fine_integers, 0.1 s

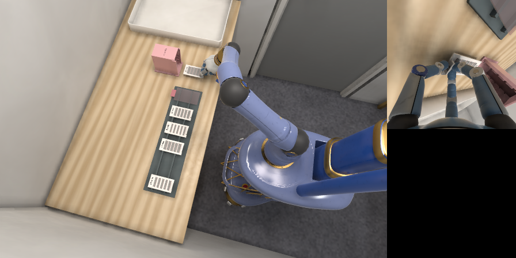R 490 -338 35, 48 -2 -88, 88 -2 48, 4, tips 0 -16 147, 6 4 146, -6 4 146. Base. Camera 370 315 1106, 9 -30 -95, -97 -24 -1
49047,-33777,3496,19631,19101,4735,443,0,-1554,14662,631,419,14621,-616,434,14629,0,0,0

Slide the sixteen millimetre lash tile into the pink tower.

50267,-34173,3313,19557,19194,4759,0,0,-900,14388,63,18,14259,43,-1,14225,1,8,0
